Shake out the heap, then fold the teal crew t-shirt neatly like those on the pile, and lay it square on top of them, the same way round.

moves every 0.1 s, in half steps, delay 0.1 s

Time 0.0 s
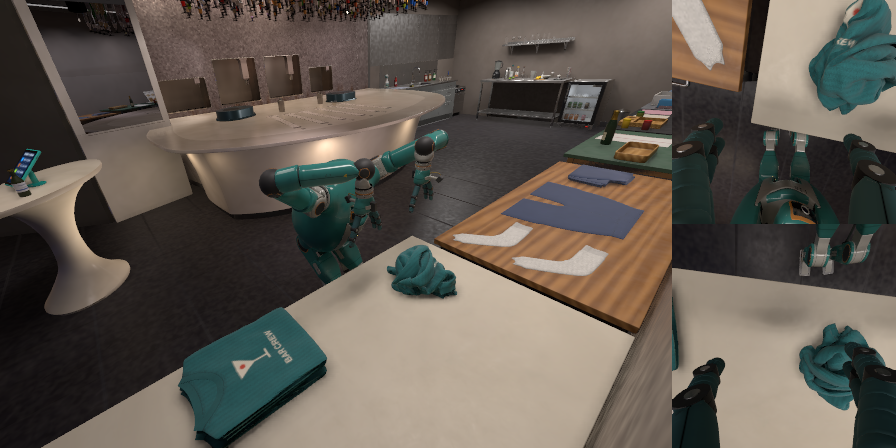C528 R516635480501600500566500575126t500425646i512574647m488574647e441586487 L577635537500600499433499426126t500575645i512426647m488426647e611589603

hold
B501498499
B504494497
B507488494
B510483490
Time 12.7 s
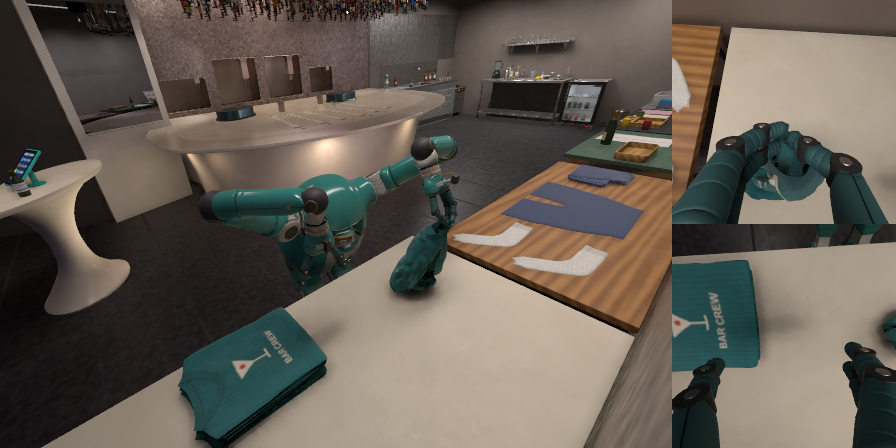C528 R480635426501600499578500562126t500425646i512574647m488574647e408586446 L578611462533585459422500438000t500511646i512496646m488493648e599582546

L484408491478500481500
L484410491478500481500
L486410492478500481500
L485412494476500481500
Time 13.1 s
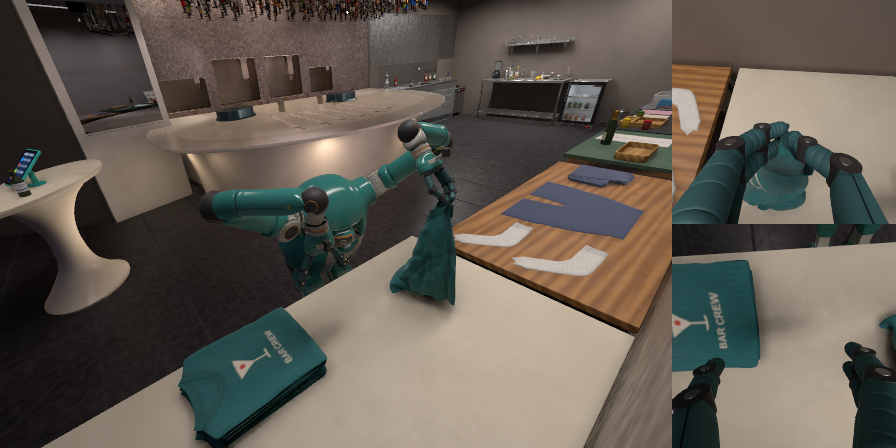C528 R480635426501600499578500562126t500425646i512574647m488574647e408586446 L575591460544572445422500438000t500511646i512496646m488493648e594575547

L485412494476500481500
L487412494478500481500e479480497
L489410495476500481500e480484496
L488410497476500481500
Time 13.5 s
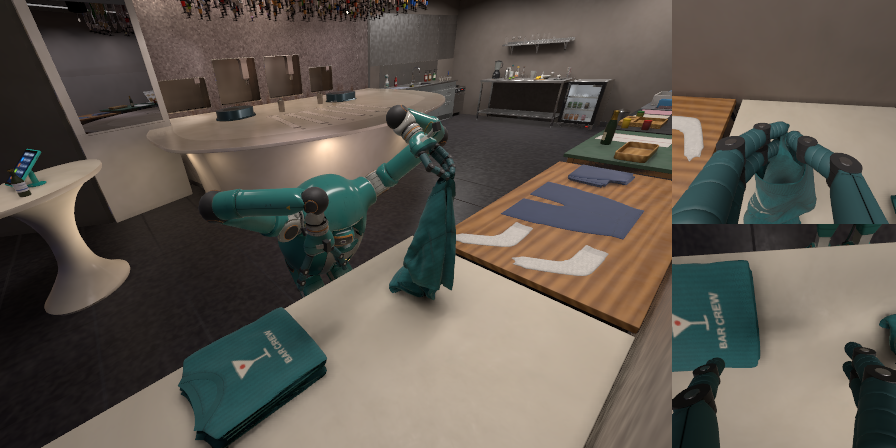C528 R480635426501600499578500562126t500425646i512574647m488574647e408586446 L572571459552554434422500438000t500511646i512496646m488493648e589570546

L488412497474500480500e482484496
L486410498474500480500e484488491
L486412496474500480500e483488490
L488414497474500480500e484494486
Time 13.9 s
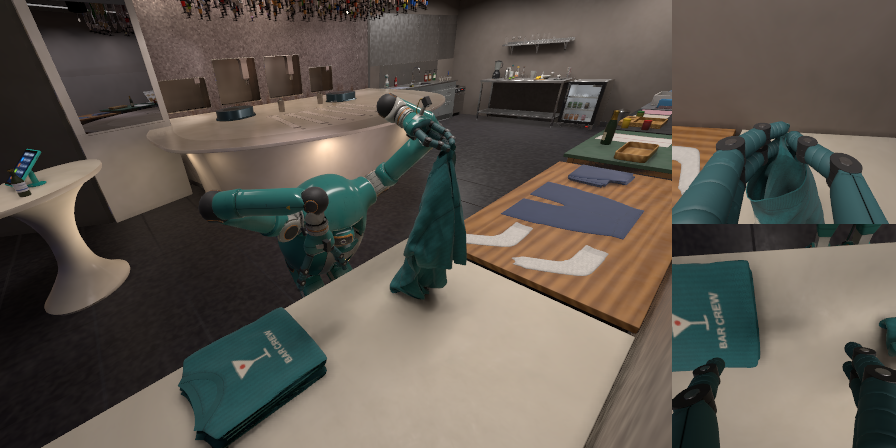C528 R480635426501600499578500562126t500425646i512574647m488574647e408586446 L569551458559532426422500438000t500511646i512496646m488493648e585567545

L487412501475500478500e482494486
L487412501475500478500e484496482
L485410500474500480500e481492487
L487414501476500481500e482494486
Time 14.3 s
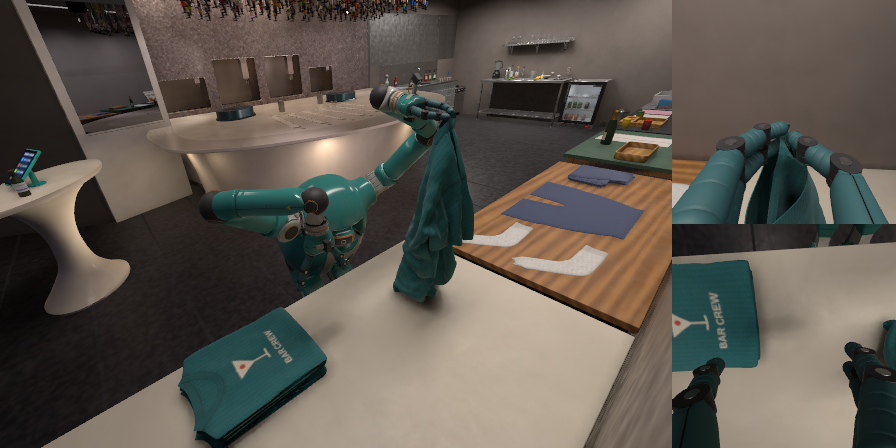C528 R480635426501600499578500562126t500425646i512574647m488574647e408586446 L566531458562509422422500438000t500511646i512496646m488493648e581566542

L486412502474500480500e482496486
L488416501474500480500e484494491
L491432500481500483500
L495454502486500487500
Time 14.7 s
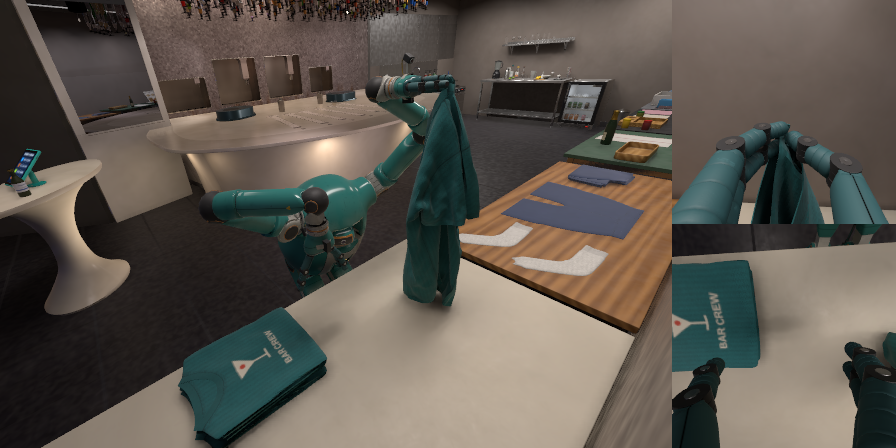C528 R480635426501600499578500562126t500425646i512574647m488574647e408586446 L564513458562487422422500438000t500511646i512496646m488493648e577564540

L497478501
L500492500
hold
hold
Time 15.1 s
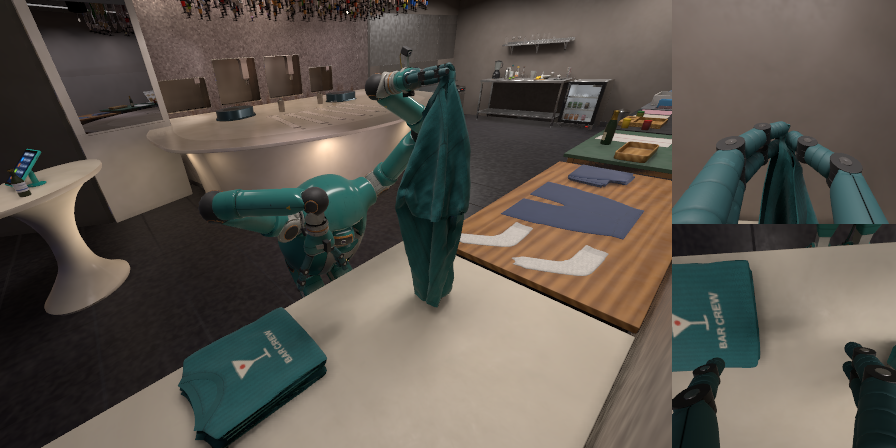C528 R480635426501600499578500562126t500425646i512574647m488574647e408586446 L563510458561483423422500438000t500511646i512496646m488493648e577564540

hold
hold
hold
hold
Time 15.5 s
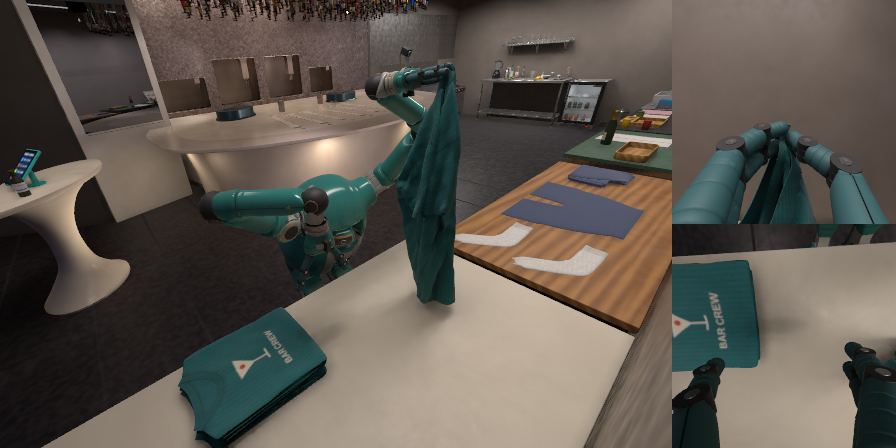C528 R480635426501600499578500562126t500425646i512574647m488574647e408586446 L563510458561483423422500438000t500511646i512496646m488493648e577564540

hold
hold
hold
hold
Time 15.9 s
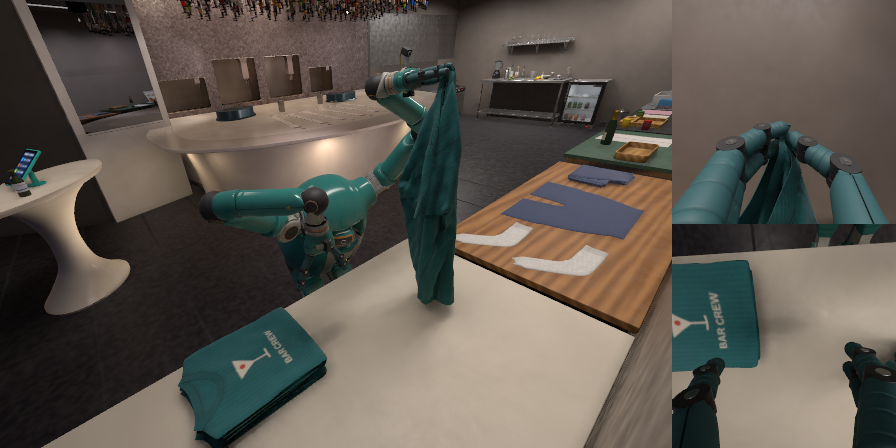C528 R480635426501600499578500562126t500425646i512574647m488574647e408586446 L563510458561483423422500438000t500511646i512496646m488493648e577564540

hold
hold
hold
hold
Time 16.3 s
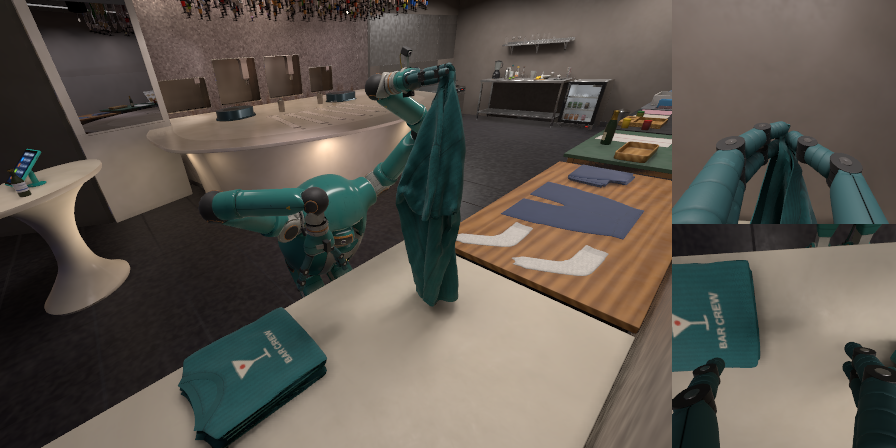C528 R480635426501600499578500562126t500425646i512574647m488574647e408586446 L563510458561483423422500438000t500511646i512496646m488493648e577564540

hold
hold
hold
hold
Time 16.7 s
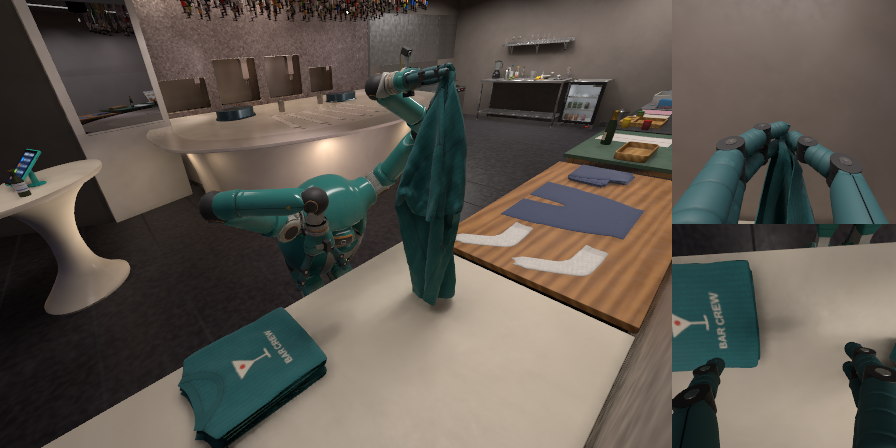C528 R480635426501600499578500562126t500425646i512574647m488574647e408586446 L563510458561483423422500438000t500511646i512496646m488493648e577564540

hold
hold
hold
hold
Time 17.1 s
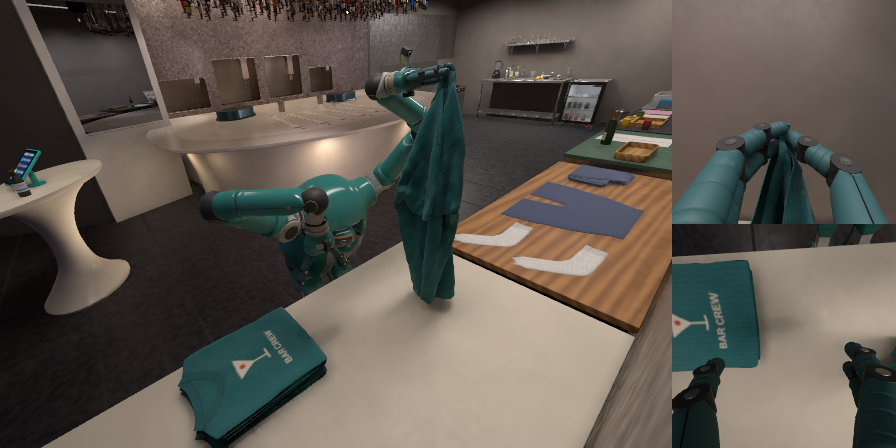C528 R480635426501600499578500562126t500425646i512574647m488574647e408586446 L563510458561483423422500438000t500511646i512496646m488493648e577564540

hold
hold
hold
hold
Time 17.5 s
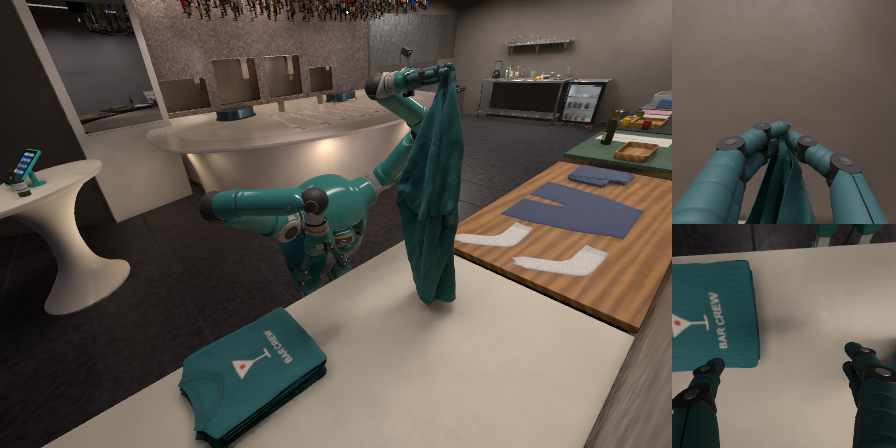C528 R480635426501600499578500562126t500425646i512574647m488574647e408586446 L563510458561483423422500438000t500511646i512496646m488493648e577564540

hold
hold
hold
hold
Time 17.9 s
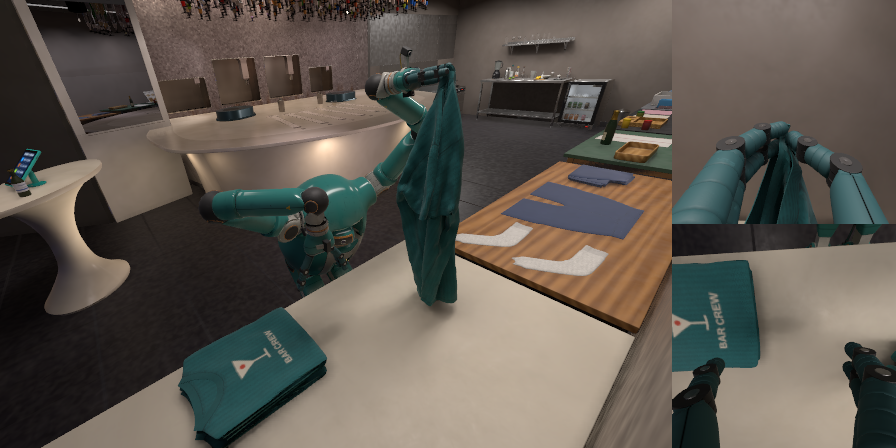C528 R480635426501600499578500562126t500425646i512574647m488574647e408586446 L563510458561483423422500438000t500511646i512496646m488493648e577564540

hold
hold
hold
hold
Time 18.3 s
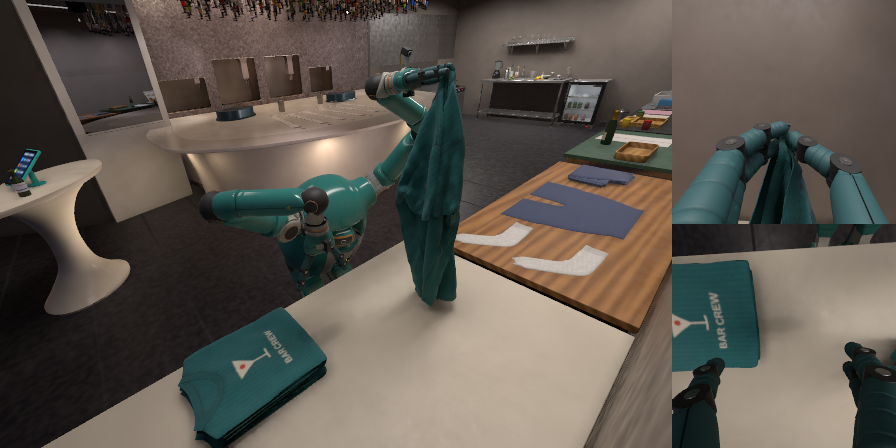C528 R480635426501600499578500562126t500425646i512574647m488574647e408586446 L563510458561483423422500438000t500511646i512496646m488493648e577564540

hold
hold
hold
hold
L485500485500502500500
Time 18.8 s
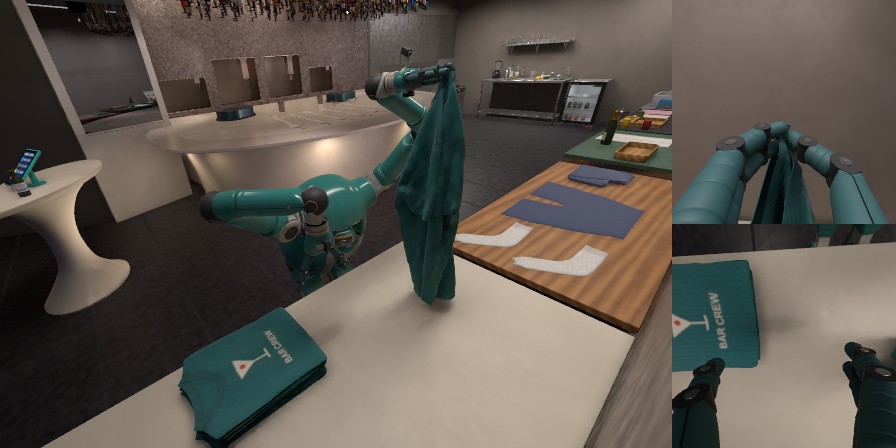C528 R480635426501600499578500562126t500425646i512574647m488574647e408586446 L563510458561483423422500438000t500511646i512496646m488493648e577564540

L471500467500504500500
L455500448498508499500
L447500437498510499500
L443500431500510500500
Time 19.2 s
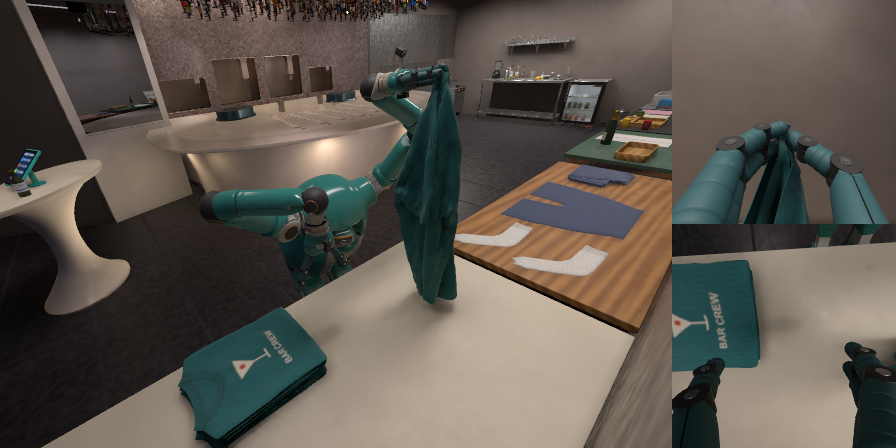C528 R480635426501600499578500562126t500425646i512574647m488574647e408586446 L554510448557482420419500442000t500511646i512496646m488493647e569563533

L442500433500510500500
L443502431500512500500
L445500432498512499500
L446500430498514499500
